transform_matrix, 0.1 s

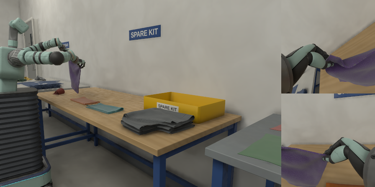R 536 -110 296, 19 74 -64, 98 -17 8, 0, tips 11 31 105, 18 37 104, 3 39 106. L 520 114 364, 21 0 -98, -94 -28 -20, 0, tips 13 -33 105, 18 -42 106, 2 -40 105. Base. Camera -74 -1925 349, 56 81 -16, 82 -57 0
right matrix: 0.048 0.982 0.185 0.536 0.648 -0.172 0.742 -0.110 0.760 0.084 -0.644 0.296; gripper: 0.000; thumb: 0.011 0.031 0.105; index: 0.018 0.037 0.104; middle: 0.003 0.039 0.106
left matrix: 0.278 -0.938 0.208 0.520 -0.959 -0.284 0.002 0.114 0.057 -0.200 -0.978 0.364; gripper: 0.000; thumb: 0.013 -0.033 0.105; index: 0.018 -0.042 0.106; middle: 0.002 -0.040 0.105
base: 0.000 0.000 0.000

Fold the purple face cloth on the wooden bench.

right matrix: 0.033 0.989 0.145 0.531 0.733 -0.122 0.670 -0.115 0.680 0.084 -0.728 0.303; thumb: 0.017 0.063 0.089; index: 0.015 0.020 0.094; middle: 0.005 0.029 0.099
left matrix: 0.253 -0.947 0.198 0.513 -0.963 -0.266 -0.039 0.115 0.090 -0.180 -0.979 0.355; thumb: 0.016 -0.063 0.089; index: 0.015 -0.022 0.095; middle: 0.004 -0.031 0.100
base: 0.000 0.000 -0.001
